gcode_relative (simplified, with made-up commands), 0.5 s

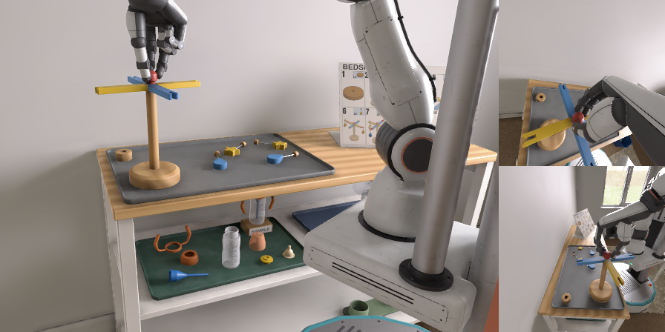R 609 268 280, 1 1 -100, 52 -85 0, 23, tips 21 43 177, 34 87 178, 9 87 177, -14 60 80, -31 60 73. Camera -208 819 431, 62 -69 -36, -73 -68 4

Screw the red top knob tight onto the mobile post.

G91 G1 X-0.3 Y0.7 Z-0.6 A0.1 B0.1 C-5.5 S33.7
M100 (thumb) 0.8 -9.2 0.3
M100 (index) 0.0 8.8 0.1
M100 (middle) 0.0 8.1 0.1
M100 (ring) 0.3 -1.4 2.5
M100 (little) -0.6 -0.9 2.0
